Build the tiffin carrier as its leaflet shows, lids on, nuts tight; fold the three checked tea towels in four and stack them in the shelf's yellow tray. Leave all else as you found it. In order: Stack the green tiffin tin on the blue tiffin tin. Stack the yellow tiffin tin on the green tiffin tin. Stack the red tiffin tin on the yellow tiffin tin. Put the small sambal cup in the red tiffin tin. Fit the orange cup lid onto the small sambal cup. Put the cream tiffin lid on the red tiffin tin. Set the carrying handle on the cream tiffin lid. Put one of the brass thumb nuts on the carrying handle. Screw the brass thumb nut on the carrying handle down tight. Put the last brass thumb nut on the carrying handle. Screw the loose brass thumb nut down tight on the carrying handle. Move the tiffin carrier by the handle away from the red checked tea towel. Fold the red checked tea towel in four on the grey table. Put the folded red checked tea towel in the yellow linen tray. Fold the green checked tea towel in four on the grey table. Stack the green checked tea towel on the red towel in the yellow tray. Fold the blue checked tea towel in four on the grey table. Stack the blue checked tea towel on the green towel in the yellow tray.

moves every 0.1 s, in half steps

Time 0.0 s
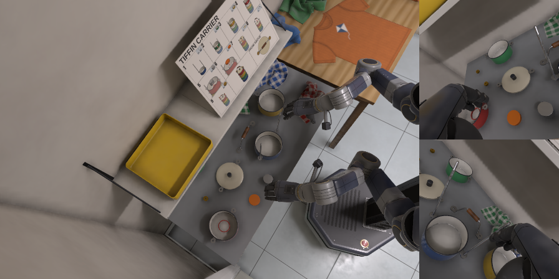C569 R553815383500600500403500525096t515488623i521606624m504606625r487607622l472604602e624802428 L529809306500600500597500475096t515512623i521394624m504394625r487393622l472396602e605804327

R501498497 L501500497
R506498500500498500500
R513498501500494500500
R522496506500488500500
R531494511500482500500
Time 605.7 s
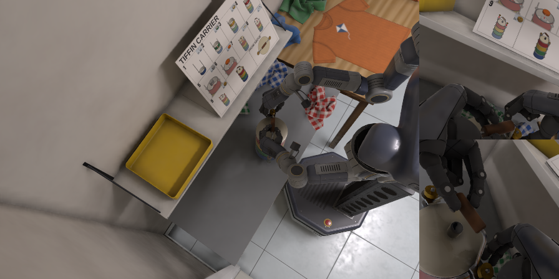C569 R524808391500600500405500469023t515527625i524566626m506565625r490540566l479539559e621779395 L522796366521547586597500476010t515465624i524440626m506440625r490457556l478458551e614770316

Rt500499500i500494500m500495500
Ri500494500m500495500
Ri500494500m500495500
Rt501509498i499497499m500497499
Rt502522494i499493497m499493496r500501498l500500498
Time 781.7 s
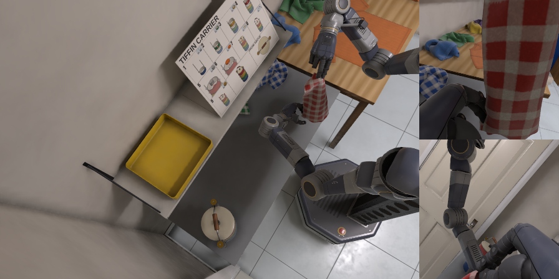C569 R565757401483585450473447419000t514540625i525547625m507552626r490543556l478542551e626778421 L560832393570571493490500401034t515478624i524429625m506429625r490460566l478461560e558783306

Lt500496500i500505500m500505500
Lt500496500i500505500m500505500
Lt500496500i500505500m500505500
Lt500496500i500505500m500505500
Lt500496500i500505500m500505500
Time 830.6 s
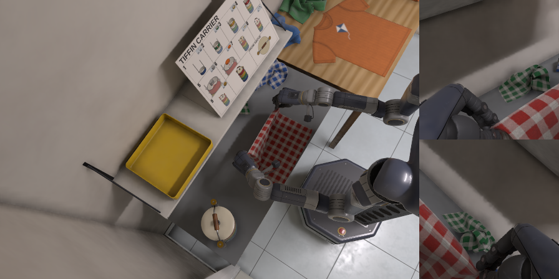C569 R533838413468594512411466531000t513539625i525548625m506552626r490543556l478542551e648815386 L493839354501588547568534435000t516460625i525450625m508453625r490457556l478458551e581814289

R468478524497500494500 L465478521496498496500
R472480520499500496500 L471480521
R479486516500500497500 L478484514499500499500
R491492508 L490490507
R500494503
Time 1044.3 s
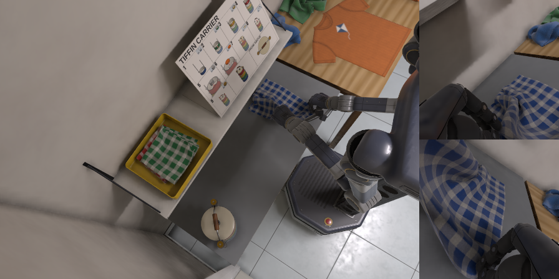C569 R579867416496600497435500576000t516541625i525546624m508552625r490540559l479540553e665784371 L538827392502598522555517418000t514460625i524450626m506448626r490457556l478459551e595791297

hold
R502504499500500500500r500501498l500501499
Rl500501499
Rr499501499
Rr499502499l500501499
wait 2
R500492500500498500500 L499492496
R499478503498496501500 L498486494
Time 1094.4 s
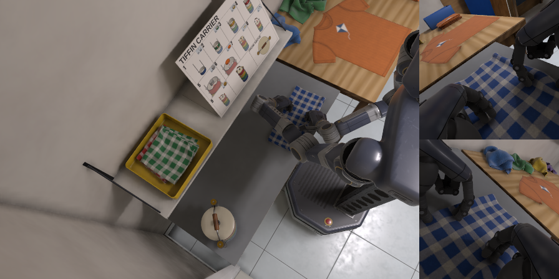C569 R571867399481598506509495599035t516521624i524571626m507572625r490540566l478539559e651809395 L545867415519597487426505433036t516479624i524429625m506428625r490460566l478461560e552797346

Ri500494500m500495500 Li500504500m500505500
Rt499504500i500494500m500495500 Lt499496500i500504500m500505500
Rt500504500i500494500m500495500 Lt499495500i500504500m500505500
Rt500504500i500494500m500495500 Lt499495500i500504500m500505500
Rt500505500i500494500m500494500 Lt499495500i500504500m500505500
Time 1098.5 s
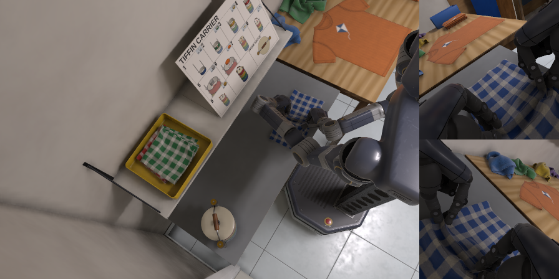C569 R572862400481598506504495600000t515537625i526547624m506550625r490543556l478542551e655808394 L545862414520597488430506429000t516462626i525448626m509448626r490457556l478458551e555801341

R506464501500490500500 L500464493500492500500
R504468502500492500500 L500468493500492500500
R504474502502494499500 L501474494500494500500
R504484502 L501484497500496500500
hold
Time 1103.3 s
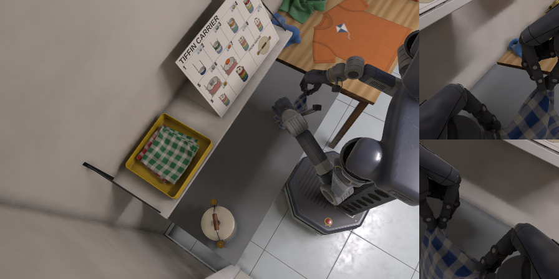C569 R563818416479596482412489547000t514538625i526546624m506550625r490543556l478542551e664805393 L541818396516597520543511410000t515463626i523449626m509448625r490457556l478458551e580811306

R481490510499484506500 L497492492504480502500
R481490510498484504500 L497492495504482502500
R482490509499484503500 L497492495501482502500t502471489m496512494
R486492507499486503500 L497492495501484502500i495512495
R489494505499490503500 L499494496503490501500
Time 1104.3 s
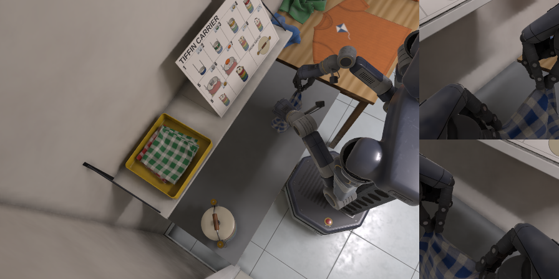C569 R556815420479595476406486530000t514538625i526546624m506550625r490543556l478542551e651809393 L539815395509596525561514422000t515461626i525449626m502451624r490457556l478458551e581810302

R502494499e502494503 L499494498
R502482499e502482503 L502482499e497482502
R502466499e501468502 L502466499e498468501
R502452499e496460501 L501452497e498460504
R503446498e493458500 L501446497e497458507
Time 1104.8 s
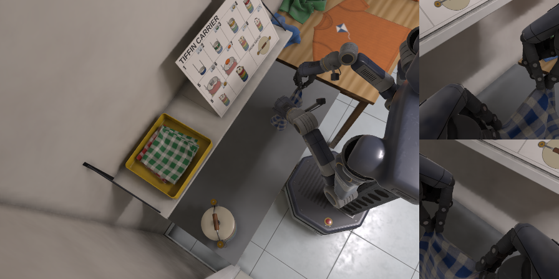C569 R556809420479595476405486530000t514538625i526546624m506550625r490543556l478542551e651803394 L539809395510596525561514422000t515461626i525449626m502451624r490457556l478458551e581804303

R502450499e493460500 L502450499e497460507
R502456499e497460499 L501456497e498460504
R502460499e500460500 L502460499e500460500
R502462499e502460499 L502462499e499460498
R502470499e507458500 L501470497e503460493
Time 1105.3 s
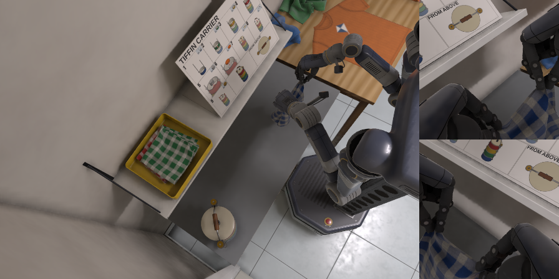C569 R556796420479595476406486530000t514538625i526546624m506550625r490543556l478542551e650792394 L539796395509596525561514422000t515461626i525449626m502451624r490457556l478458551e581793304

R502484499e512470499 L503484498e504470492
hold
hold
hold
hold
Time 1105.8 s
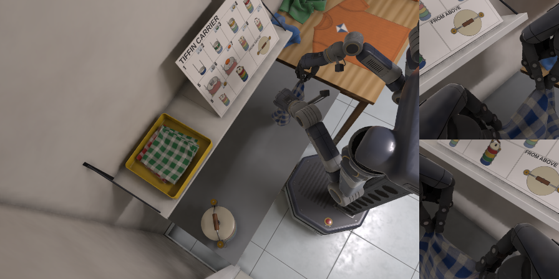C569 R556795420479595476406486530000t514538625i526546624m506550625r490543556l478542551e651788394 L539795395510596525561514422000t515461626i525449626m502451624r490457556l478458551e581789302

hold
hold
hold
hold
hold
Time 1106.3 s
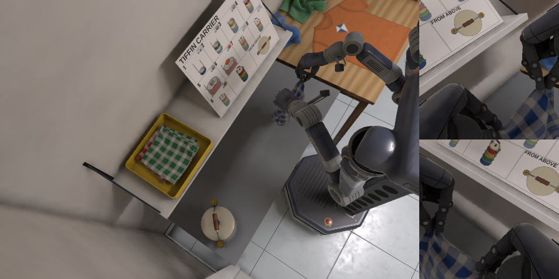C569 R556794420479595476406486530000t514538625i526546624m506550625r490543556l478542551e651788394 L539794395510596525561514422000t515461626i525449626m502451624r490457556l478458551e581789302

hold
hold
hold
hold
hold
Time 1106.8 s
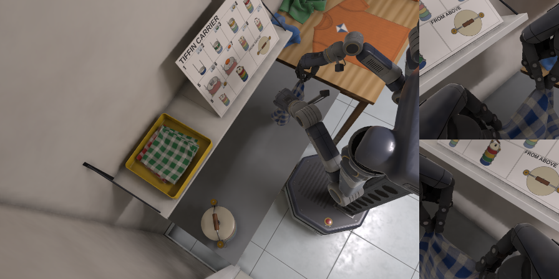C569 R556794420479595476406486530000t514538625i526546624m506550625r490543556l478542551e651788394 L539795395510596525561514422000t515461626i525449626m502451624r490457556l478458551e581789302

hold
hold
hold
hold
hold
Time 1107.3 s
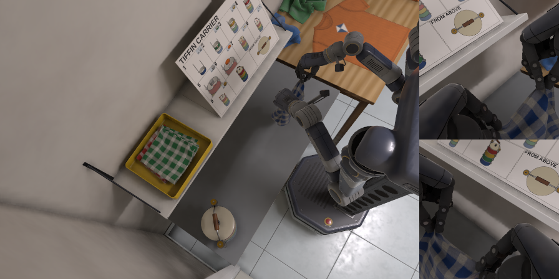C569 R556794420479595476406486530000t514538625i526546624m506550625r490543556l478542551e651788394 L539795395510596525561514422000t515461626i525449626m502451624r490457556l478458551e581789302

hold
hold
hold
B500501500
B500508500
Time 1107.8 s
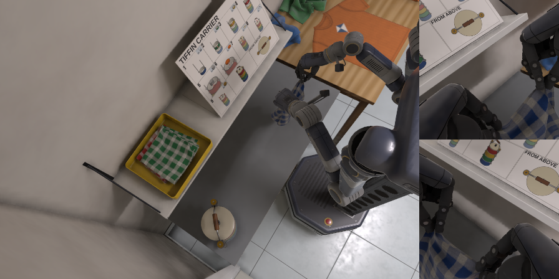C569 R556795420479595476406486530000t514538625i526546624m506550625r490543556l478542551e651788394 L539794395509596525561514422000t515461626i525449626m502451624r490457556l478458551e581789302

B500520500
B500533500
B500544500
B500552500
B500557500
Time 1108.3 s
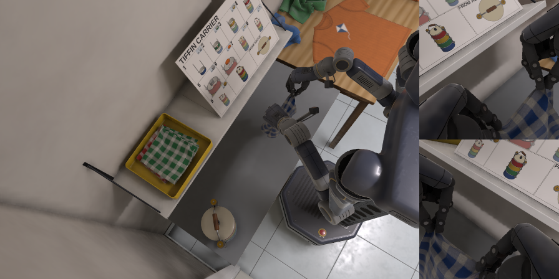C569 R546794404479595476406486530000t514538625i526546624m506550625r490543556l478542551e640788378 L528794379509596525561514422000t515461626i525449626m502451624r490457556l478458551e571789286

B500558501
B500556501
B500551500
B500544500
B500533500
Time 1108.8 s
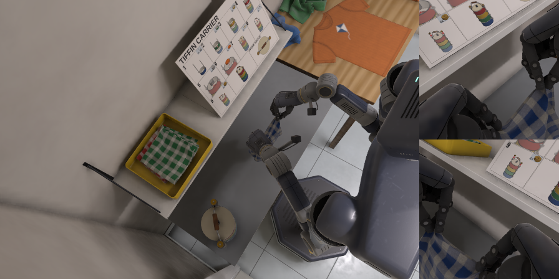C569 R527794377479595477405486530000t514538625i526546624m506550625r490543556l478542551e624788354 L510795352510596525561514422000t515461626i525449626m502451624r490457556l478458551e554789262

B500521500
hold
hold
hold
hold
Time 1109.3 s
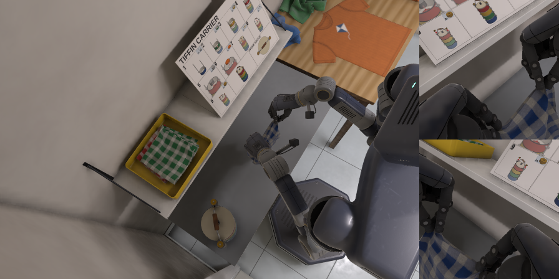C569 R527795376479595476406486530000t514538625i526546624m506550625r490543556l478542551e621788349 L510794351509596525561514422000t515461626i525449626m502451624r490457556l478458551e551789258

hold
hold
R498498494
hold
hold
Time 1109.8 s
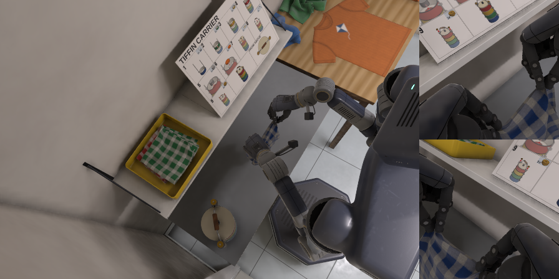C569 R526794375479595476405486530000t514538625i526546624m506550625r490543556l478542551e621788349 L509794350510596525561514422000t515461626i525449626m502451624r490457556l478458551e551789258

hold
hold
hold
hold
hold
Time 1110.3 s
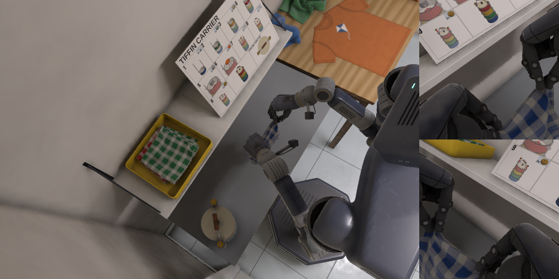C569 R526795375479595476405486530000t514538625i526546624m506550625r490543556l478542551e621788349 L509795350509596525561514422000t515461626i525449626m502451624r490457556l478458551e551789258

hold
hold
hold
hold
hold
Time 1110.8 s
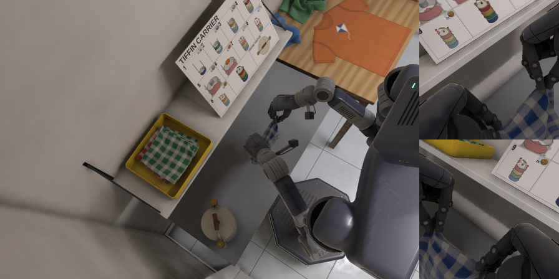C569 R526795375479595476405486530000t514538625i526546624m506550625r490543556l478542551e621788349 L509794350509596525561514422000t515461626i525449626m502451624r490457556l478458551e551789258

hold
hold
hold
hold
hold
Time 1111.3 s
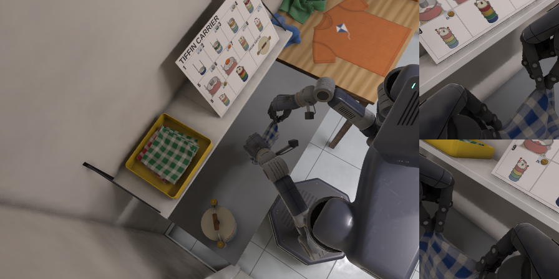C569 R526795375479595476405486530000t514538625i526546624m506550625r490543556l478542551e621788349 L509794350509596525561514422000t515461626i525449626m502451624r490457556l478458551e551789258

R496494491 L496494491
R490488481501502502500 L490488481501498502500
R482482473 L481482472
R478478467502502503500 L478478467501498504500
R473476463504502502500 L474476464501496504500
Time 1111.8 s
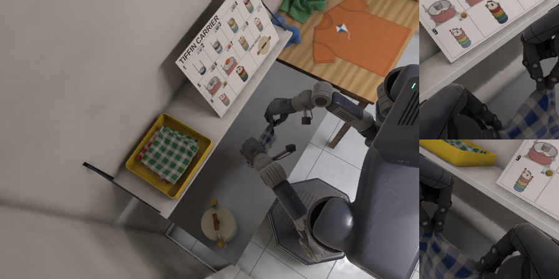C569 R521791369477595478406484531000t514538625i526546624m506550625r490543556l478542551e619788350 L504790344507596526562516423000t515461626i525449626m502451624r490457556l478458551e552789257

R473474463504502502500 L473476463501496504500
R474474464502502503500 L476476463
R476476463502502503500 L476474463501498502500
R476476463502504503500 L473474463502496503500
R476474463 L473476463501496504500
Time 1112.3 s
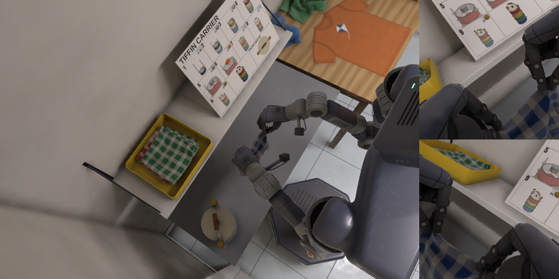C569 R513784360474595481407481533000t514538625i526546624m506550625r490543556l478542551e612789352 L496784335503596527564519425000t515461626i525449626m502451625r490457556l478458551e553789259

R476476463502502503500 L476476463501496504500
R477478465502502503500 L478478467
R482482473 L482482473501498502500
R488486482501502502500 L488486482
R495492489 L495492489
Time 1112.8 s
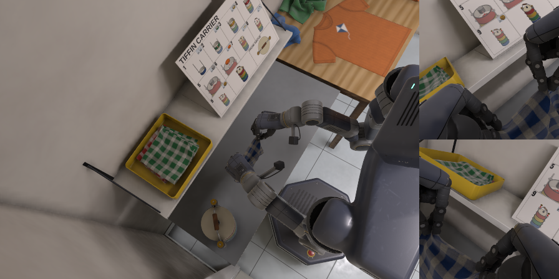C569 R508779352472594483408479534000t514538625i525546624m506550625r490543556l478542551e603790352 L491779328501596528565521427000t515461626i525449626m502451625r490457556l478458551e552789262

hold
hold
hold
R503500501
hold
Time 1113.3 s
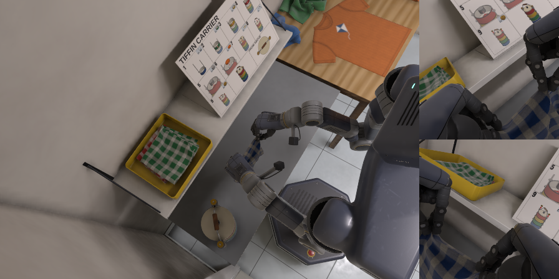C569 R508779352472594483408479534000t514538625i525546624m506550625r490543556l478542551e603790352 L491779327501596528565521427000t515461626i525449626m502451625r490457556l478458551e551789263

R503500501
R504500502
hold
hold
hold
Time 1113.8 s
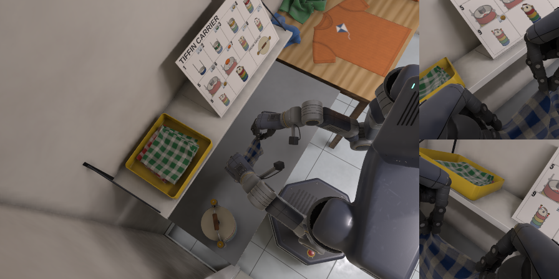C569 R508779353472594482408479534000t514538625i526546624m506550625r490543556l478542551e603790352 L491779328501596528565521427000t515461626i525449626m502451625r490457556l478458551e551789263

hold
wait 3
Lt502479491i496509496m503506496r500501502l500500501
Lt501491496i498501498m504499499r500504504l501502505
Lt500501498i499495499m503493500r500502508
Lt500503499i499495499m502493501r500501505l501502507
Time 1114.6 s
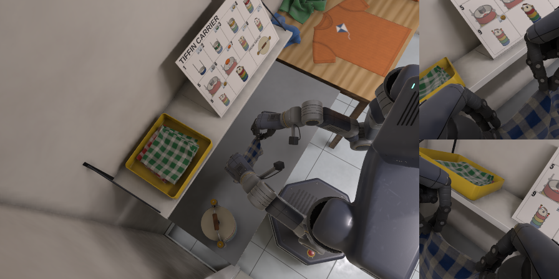C569 R508779353472594483408479534000t514538625i525546624m506550625r490543556l478542551e603790352 L491779327501596528565521427000t516460625i524446626m505448624r490460560l479460555e551789263

Lt499504499m501494501r500500503
Lt499505500i500496500m501495501r500500502
Li500497500r500500502
Lt500504501i500496501m500497500r500500502l500500501
Lt500503500i500496500m500497499r500500502
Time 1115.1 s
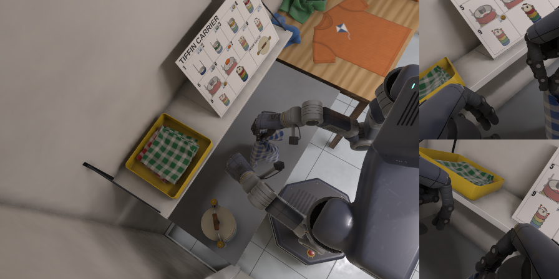C569 R508779353472594483408479534000t514538625i525546624m506550625r490543556l478542551e603790352 L491779327501596528565521427012t515467624i524440626m506440626r490460565l479461559e551789263

Lt500503500
Lm500498500
Lt500503500i500497500m500497500
Lt500503500
Lm500498500
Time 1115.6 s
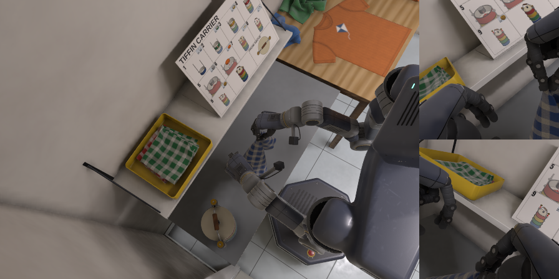C569 R508779353472594483408479534000t514538625i525546624m506550625r490543556l478542551e603790352 L491779327501596528565521427020t515471624i524436625m506436625r490460566l479461560e551789263

hold
Lt500502500i500498500m500498500
L502496499
L501496497i500498500m500498500
L498490489
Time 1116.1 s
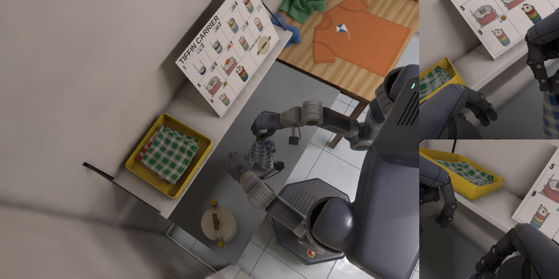C569 R508779353472594483408479534000t514538625i525546624m506550625r490543556l478542551e603790352 L490779327501596528565520427025t514473624i524433625m507433625r490460566l479461560e551790263

L497484481t501502500i500499500m500498500
L493480476
L491480472i500498500m500498500
L491478472t500501500
L492478474t500501500
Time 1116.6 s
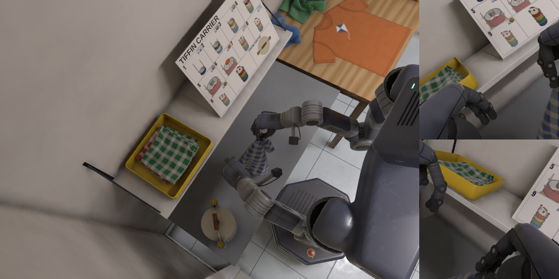C569 R508779353472594483408479534000t514538625i525546624m506550625r490543556l478542551e603790352 L488773320501596528565521427029t515475624i524431625m507431625r490460566l479461560e547790268

L493480476
L496484479
L500490488
hold
L502498499
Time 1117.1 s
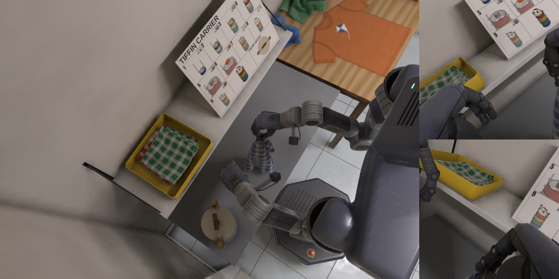C569 R508779353472594483408479534000t514538625i525546624m506550625r490543556l478542551e603790352 L487770317501596528565521427029t515475624i524431625m507431625r490460566l479461560e543789271

hold
hold
hold
hold
hold
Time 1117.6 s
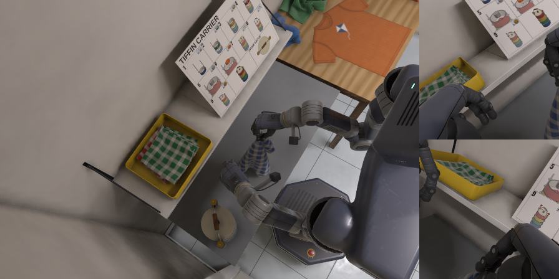C569 R508779353472594483408479534000t514538625i525546624m506550625r490543556l478542551e603790352 L486770317501596528565521427029t515475624i524431625m507431625r490460566l479461560e543789271

hold
hold
hold
hold
hold
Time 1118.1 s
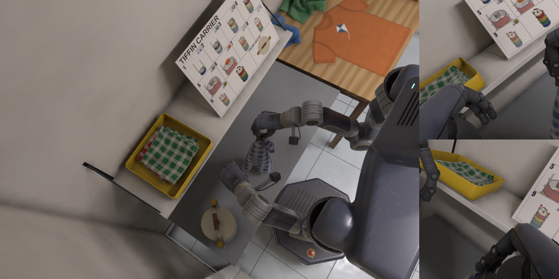C569 R508779353472594483408479534000t514538625i525546624m506550625r490543556l478542551e603790352 L486770317501596528565521427029t515475624i524431625m507431625r490460566l479461560e543789271

hold
hold
hold
hold
hold
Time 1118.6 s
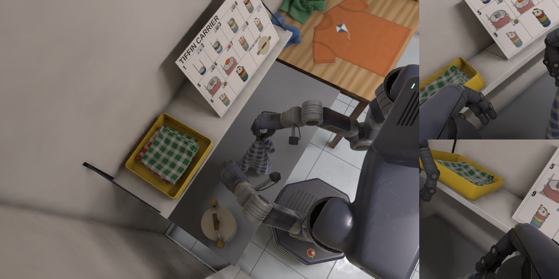C569 R508779353472594483408479534000t514538625i525546624m506550625r490543556l478542551e603790352 L486770317501596528565521427029t515475624i524431625m507431625r490460566l479461560e543789271

hold
hold
hold
hold
hold
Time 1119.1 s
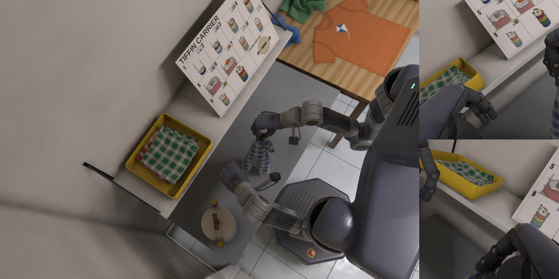C569 R508779353472594483408479534000t514538625i525546624m506550625r490543556l478542551e603790352 L486770317501596528565521427029t515475624i524431625m507431625r490460566l479461560e543789271

hold
hold
hold
hold
hold
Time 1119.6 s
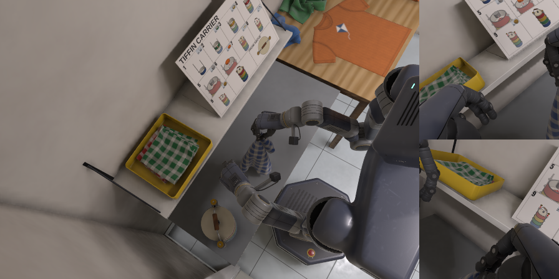C569 R508779353472594483408479534000t514538625i525546624m506550625r490543556l478542551e603790352 L486770317501596528565521427029t515475624i524431625m507431625r490460566l479461560e543789271

hold
hold
hold
hold
hold
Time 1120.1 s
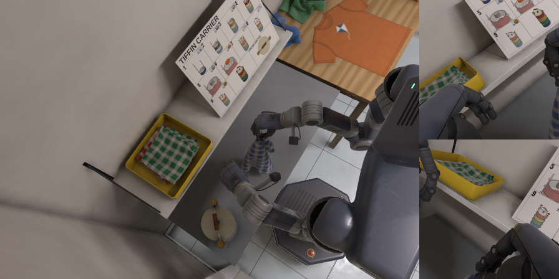C569 R508779353472594483408479534000t514538625i525546624m506550625r490543556l478542551e603790352 L486770317501596528565521427029t515475624i524431625m507431625r490460566l479461560e543789271

hold
hold
hold
hold
hold
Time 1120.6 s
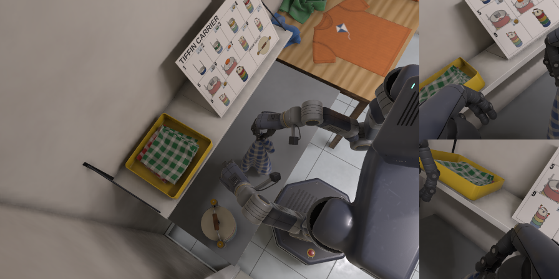C569 R508779353472594483408479534000t514538625i525546624m506550625r490543556l478542551e603790352 L486770317501596528565521427029t515475624i524431625m507431625r490460566l479461560e543789271

hold
hold
hold
R506508506
R510518515501500497500
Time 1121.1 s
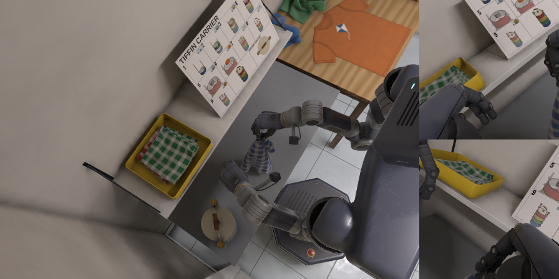C569 R508780353472594483408479534000t514538625i525546624m506550625r490543556l478542551e604790352 L486770317501596528565521427029t515475624i524431625m507431625r490460566l479461560e543789271

R518530527501502497500
R522540533501504497500
R525546538501504497500
R525548541501504497500
R525548541502504496500
